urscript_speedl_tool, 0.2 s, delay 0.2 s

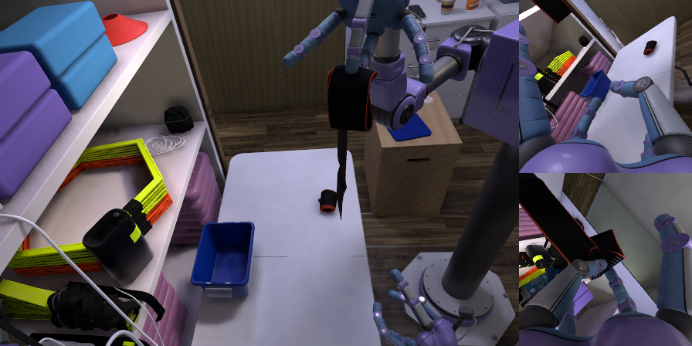R 122 313 561, -40 47 -78, -22 -88 -42, 1, tips 0 -9 180, 116 0 177, -2 12 181, -126 0 173. L 193 881 392, -54 9 83, 84 0 55, 30, tips 0 25 179, 146 0 157, 0 -25 179, -146 0 157. Camera 1140, -10 69 71, 99 15 0

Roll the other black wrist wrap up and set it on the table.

speedl(in_tool([0.000, 0.000, 0.000, 0.00, 0.00, 0.00]), a=5) # right
rq_move(255) # right
set_thumb([0.000, 0.000, 0.000]) # right
set_index([0.000, 0.000, 0.000]) # right
set_middle([0.000, 0.000, 0.000]) # right
set_ring([0.000, 0.000, 0.000]) # right
speedl(in_tool([0.000, 0.000, 0.000, 0.00, 0.00, 0.00]), a=5) # left
rq_move(216) # left
set_thumb([0.000, 0.000, 0.000]) # left
set_index([0.000, 0.000, 0.000]) # left
set_middle([0.000, 0.000, 0.000]) # left
set_ring([0.000, 0.000, 0.000]) # left
